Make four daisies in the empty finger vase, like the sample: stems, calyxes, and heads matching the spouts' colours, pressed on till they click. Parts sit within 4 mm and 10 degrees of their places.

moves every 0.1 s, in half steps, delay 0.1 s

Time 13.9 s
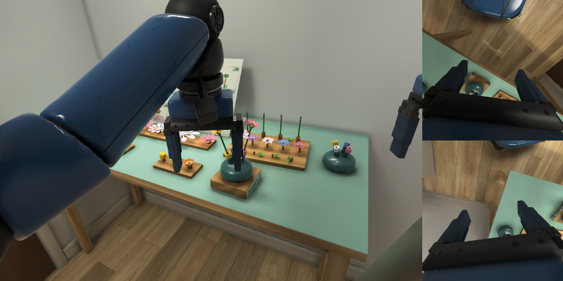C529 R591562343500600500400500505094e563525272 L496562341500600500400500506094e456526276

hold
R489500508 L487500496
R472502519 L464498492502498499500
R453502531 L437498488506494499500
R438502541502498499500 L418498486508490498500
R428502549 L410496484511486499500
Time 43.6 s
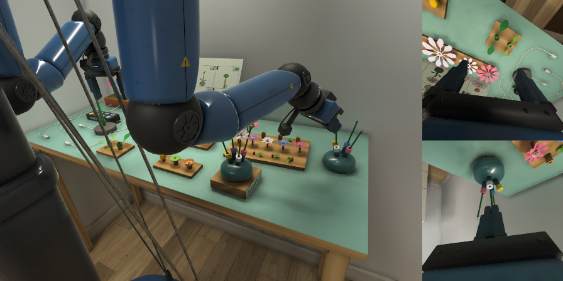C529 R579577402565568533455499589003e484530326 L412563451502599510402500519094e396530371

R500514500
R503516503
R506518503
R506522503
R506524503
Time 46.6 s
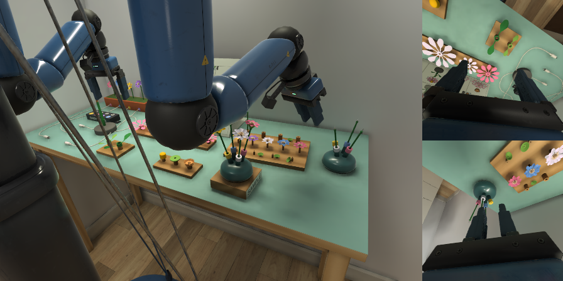C529 R564571405542589519446508584027e489531329 L412563451502599510402500519094e396530371

R471494545475484523500
R468498551475482523500
R468500557478480520500
R463506566485476519500
R457512572491470517500
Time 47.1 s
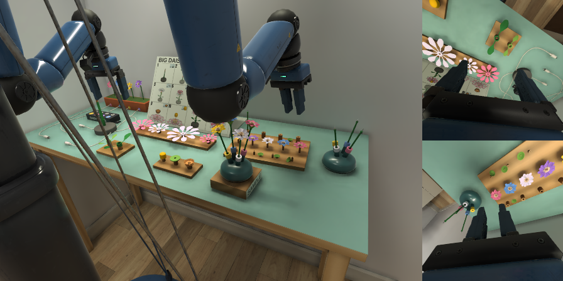C529 R555571419522598504430513570027e502530348 L412563451502599510402500519094e396530371

R454518574501468510500
R454522574513468502500
R456522567523472498500
R456522559526474496500
R457524550529478493500
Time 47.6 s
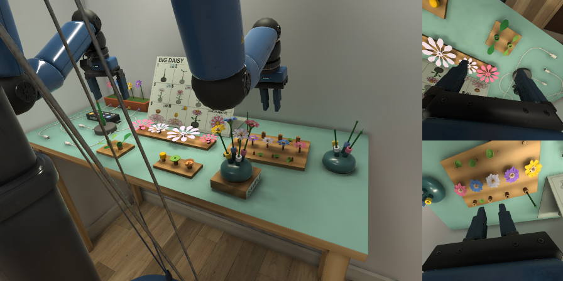C529 R543576439515598516413505548027e504528357 L412563451502599510402500519094e396530371

R455524546531480493500
R452524539533482492500
R453524532531486493500
R455524522526490496500
R462524515519494497500
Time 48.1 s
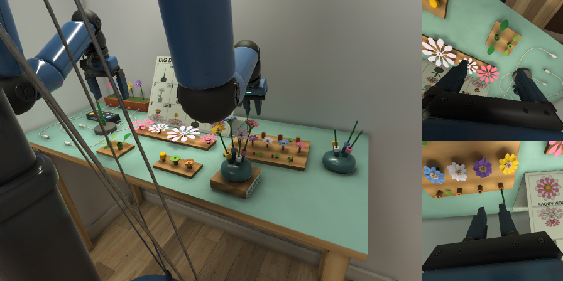C529 R530583450516588544406501533027e498530349 L412563451502599510402500519094e396530371

R477526513
R492530515503498500500
R502534520
R505534520
R506528516
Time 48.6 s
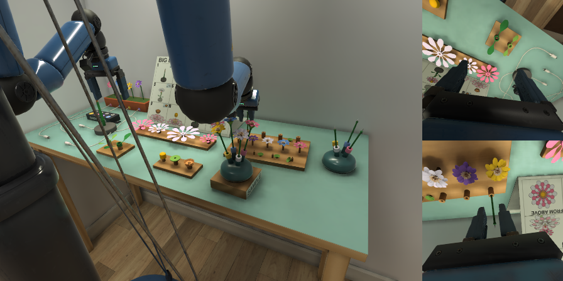C529 R526592455516586549405500531027e498530348 L412563451502599510402500519094e396530371

R504518510
R501510504
hold
hold
R500498500
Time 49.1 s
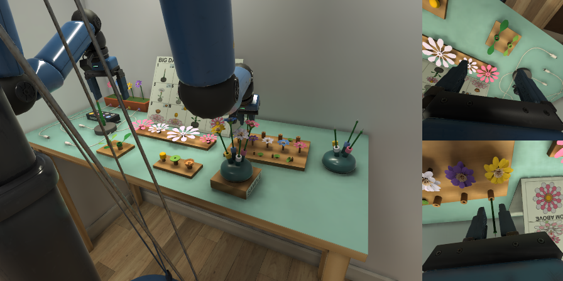C529 R527595457516586549405500531027e498530352 L412563451502599510402500519094e396530371

R500498500500500500474
L500500500
hold
hold
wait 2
R500500500
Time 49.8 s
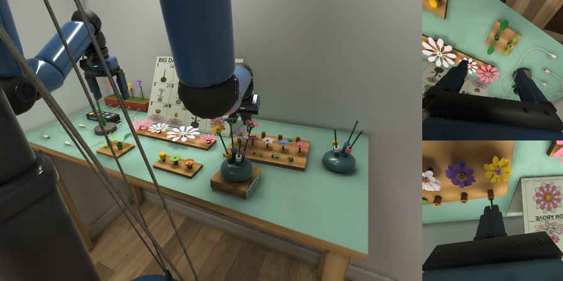C529 R527595457516586549405500531003e498530352 L412563451502599510402500519094e396530371

hold
hold
R500476500
R500454500
R501452499
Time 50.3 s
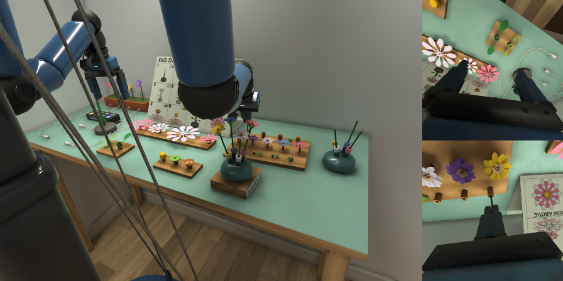C529 R527591457516585549405500531003e498530351 L412563451502599510402500519094e396530371

R504460496
R520468487499502499500
R539474475497504497500
R561474460493506495500
R577472448490510495500
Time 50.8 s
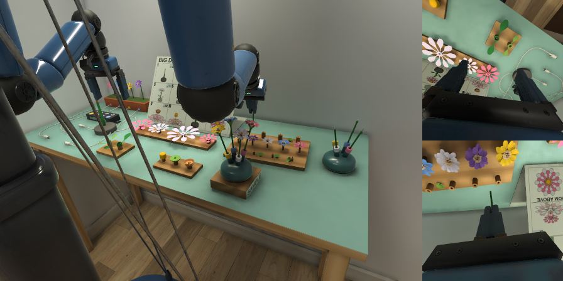C529 R533582453518586548406501533003e498530349 L412563451502599510402500519094e396530371

R583472440489512494500
R585476436486514491500
R585480433485516489500
R584482432485516489500
R585484433488514490500
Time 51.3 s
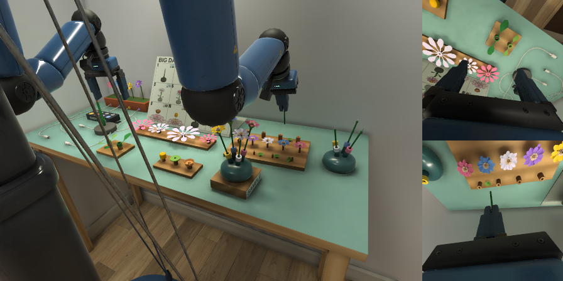C529 R556575436529589535411512543003e500530346 L412563451502599510402500519094e396530371

R587488435488514490500
R586492440489512491500
R582498447493510493500
R564506458495508494500
R544510471
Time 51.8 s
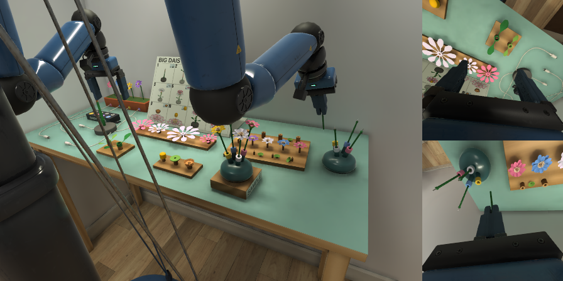C529 R578573419539589523417523551003e503530346 L412563451502599510402500519094e396530371

R525516483
R509520492
R502514496
hold
hold
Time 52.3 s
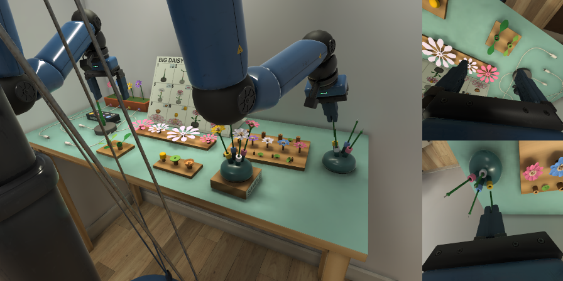C529 R583577416540589522418524552003e504530346 L412563451502599510402500519094e396530371

hold
R500504500
R500510497
R500512494
R502514496
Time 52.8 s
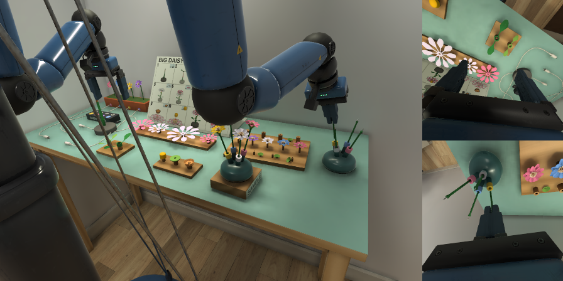C529 R583579416540589522418524552003e504530346 L412563451502599510402500519094e396530371

R503518494
R503522494
R503524494
R502524493
R502520493
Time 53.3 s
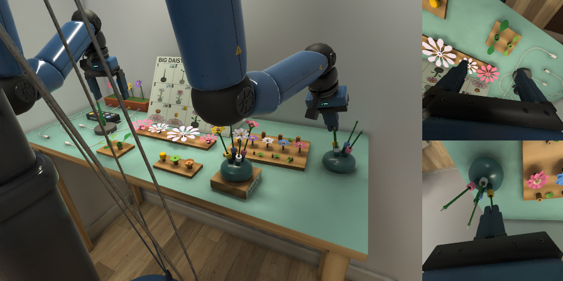C529 R584584414540589522418524552003e504530345 L412563451502599510402500519094e396530371

R502516496
R500508497
hold
hold
R499500499500500500523
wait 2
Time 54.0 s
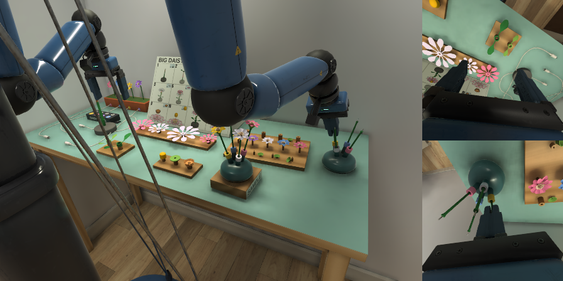C529 R584587413540589522418524552003e503530345 L412563451502599510402500519094e396530371

R500500500
hold
hold
R494488497
R485466492
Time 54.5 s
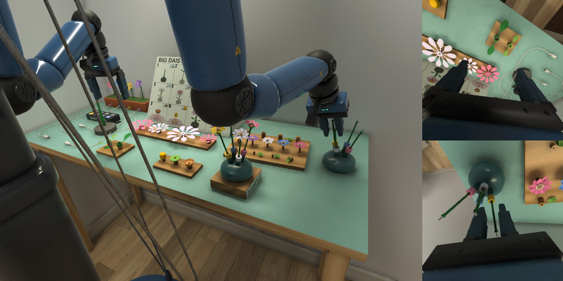C529 R584587413540589522418524552026e504530345 L412563451502599510402500519094e396530371

R478454490500502500500
R479456495500504503500
R474466502501510507500
R466476510505520512500
R457490512505526514500
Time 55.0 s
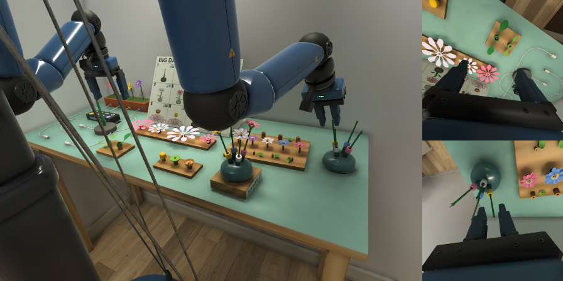C529 R579577412539590521420522555026e501531342 L412563451502599510402500519094e396530371

R456506508503530519500
R459518502502532520503
R462524500502532520500
R465528497500532521500
R468530497498532521500
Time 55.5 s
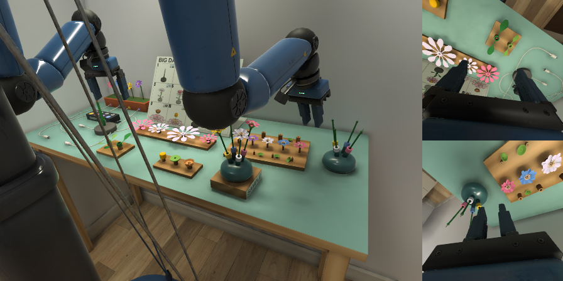C529 R567579414529595514436508577026e501531343 L412563451502599510402500519094e396530371

R470530497495532521500
R473532495493532520500
R472534493492530518500
R471536492489530518500
R473536492491528517500
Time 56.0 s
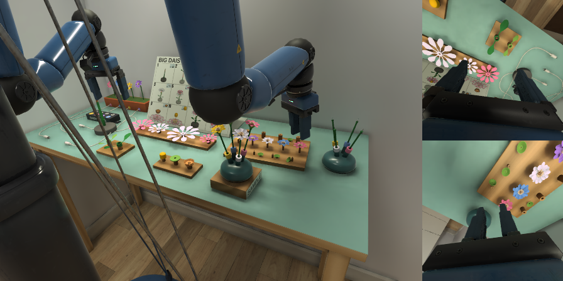C529 R559588412513599503462502592029e503530347 L412563451502599510402500519094e396530371

R478536493491522514500
R483534496492514510500
R490532498
R496526498
hold
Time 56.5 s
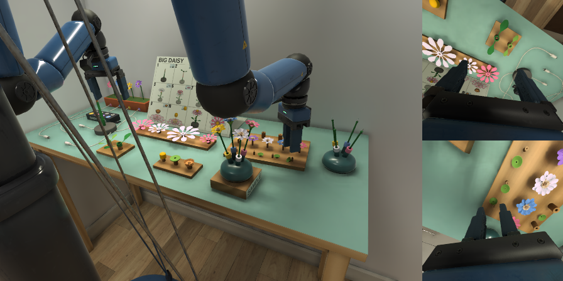C529 R554598411502600494478506597029e505529351 L412563451502599510402500519094e396530371

hold
hold
R501500499
hold
R500500500500502500500
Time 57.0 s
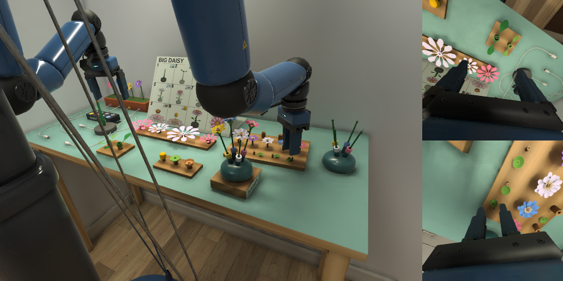C529 R554600411502600494478506597029e505529351 L412563451502599510402500519094e396530371

R500496500500508497500
R500492500499514496500
R501490499498522491500
R501490499496528490500
R500492497496530490500
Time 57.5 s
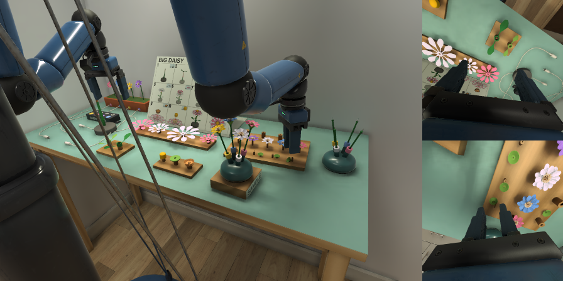C529 R554598411506600493492508599029e505529350 L412563451502599510402500519094e396530371

R500492497496530490500
R499496499498524491500
R499502501499518493500
R500510500499512496500
R500516500
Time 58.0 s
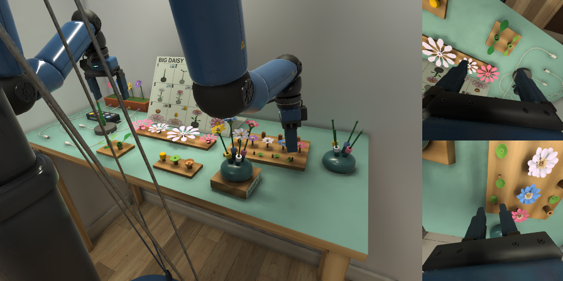C529 R554598411512599488515510598029e504529351 L412563451502599510402500519094e396530371

R499512499
hold
hold
hold
R500498500499492501500
R500498500496482504500
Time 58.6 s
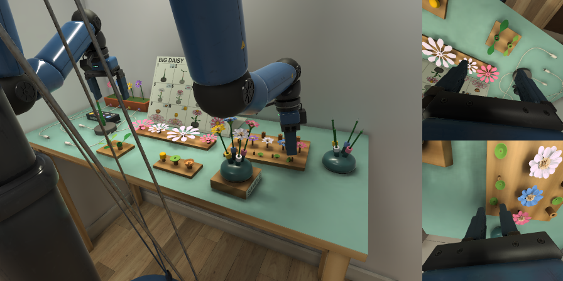C529 R554600410512599488516510598029e504529351 L412563451502599510402500519094e396530371

R500498500494472505500
R500498500495466507500
R500496500495464507500
R499496499494464508500
R499498499494464508500
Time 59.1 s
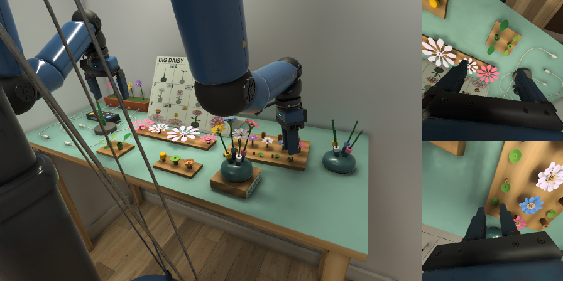C529 R554599410510599486489515598029e505529352 L412563451502599510402500519094e396530371

R500498500495464507500
R500498500495464507500
R500498500495464507500
R499498499495464507500
R499498499497464508500
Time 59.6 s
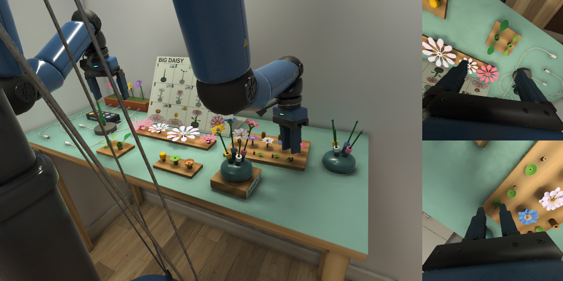C529 R554599410508598485455517588029e506529353 L412563451502599510402500519094e396530371

R500498500498464507500
R500498500497464506500
R499498499497464506500
R499498499498464507500
R500498500498464507500
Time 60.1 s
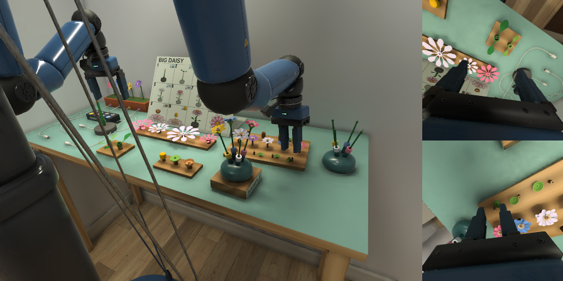C529 R553598410507599485427516566029e506529353 L412563451502599510402500519094e396530371

R499498501497464506500
R499498501497464506500
R500498500498464507500
R500498500498464507500
R500498500498464504500
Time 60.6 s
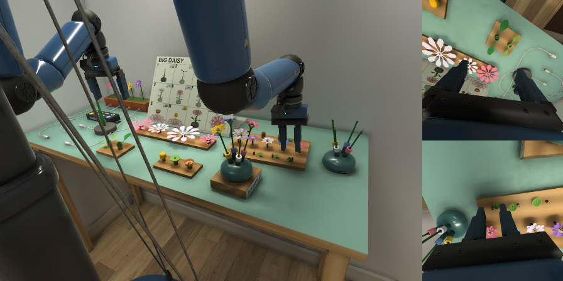C529 R553598410506599485408511536029e506529353 L412563451502599510402500519094e396530371

R500498500498464504500
R499500499500464506500
R499500499500464506500
R500498500500464506500
R499498501498464504500
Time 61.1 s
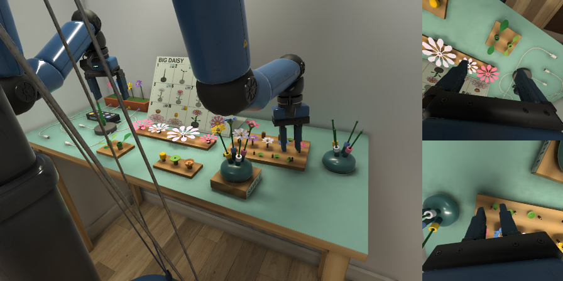C529 R553598410506599486400507502029e505529352 L412563451502599510402500519094e396530371

R499498501498464504500
R500498500501462504500
R500498500501462504500
R500498500500464503500
R500498500500464503500
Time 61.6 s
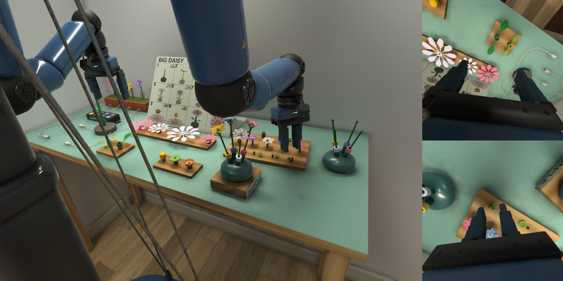C529 R553597410507599488406503467029e505529351 L412563451502599510402500519094e396530371

R500500500500464503500
R500500500500464503500
R500500500501464501500
R499498499501462501500
R499498499500462500500
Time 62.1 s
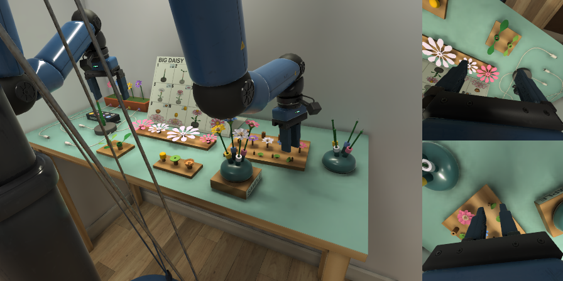C529 R553597410508599491423501436029e504530350 L412563451502599510402500519094e396530371

R499498501500464500500
R499500501500464500500
R500500500500464500500
R500500500501464499500
R500500500501462499500
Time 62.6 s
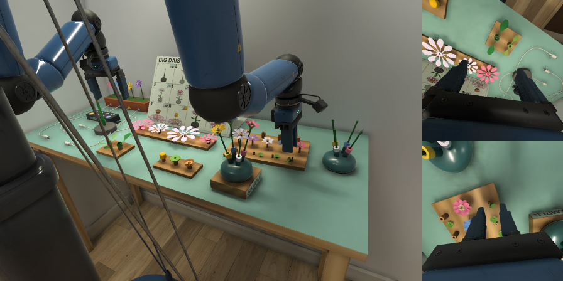C529 R553597410510599494450500413029e502530348 L412563451502599510402500519094e396530371

R499500499501462499500
R500500500500464497500
R499500501500464497500
R499500501500464497500
R500502500500468497500
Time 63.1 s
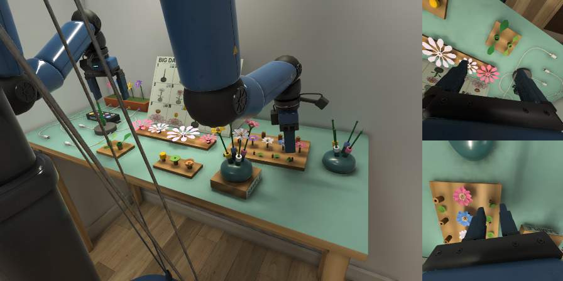C529 R553597411513599499484502401029e500530345 L412563451502599510402500519094e396530371

R500502500500474497500
R500508500501484499500
R500514500500494500500
R500512500500498500500
hold
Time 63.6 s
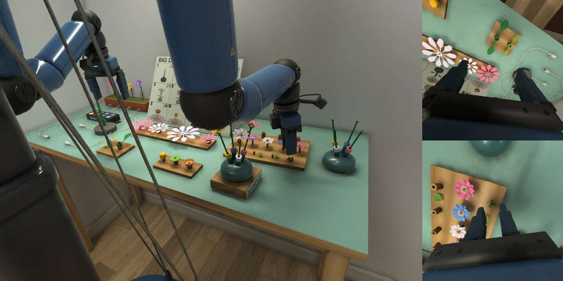C529 R552599411515599502504502400029e500531343 L412563451502599510402500519094e396530371

hold
hold
R503502500499506501500
R506504500497512500500
R507510502497512500500
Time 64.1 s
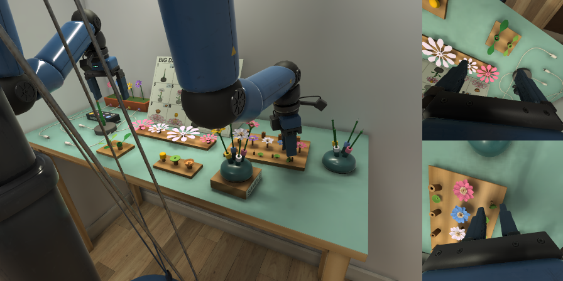C529 R553600411514599502501501400029e500531344 L412563451502599510402500519094e396530371

R506518500497510500500
R504522502500508500500
R500524500
R499524499500500500500
R499522499
